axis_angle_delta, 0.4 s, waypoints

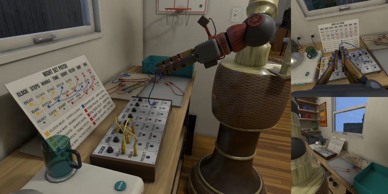R 587 410 1136, 83 -34 -45, -42 -90 -9, 8. Base. Camera 687 1012 1318, -7 -90 -42, -100 8 0

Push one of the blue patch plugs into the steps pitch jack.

position: 3.5 3.5 -10.4; rotation: -0.38 -0.74 0.56 26.7; gripper: 0.0
base: 0.0 0.0 0.0
